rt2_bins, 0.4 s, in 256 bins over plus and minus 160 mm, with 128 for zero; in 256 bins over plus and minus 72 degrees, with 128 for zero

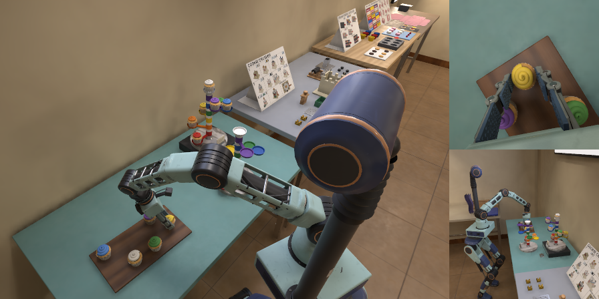R 441 345 50, 0 -34 -94, -100 0 0, 45. Base. Camera -244 498 996, 66 -39 -64, -48 -88 4

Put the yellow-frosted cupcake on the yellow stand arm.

0 128 128 153 128 128 128 173 128 128 128
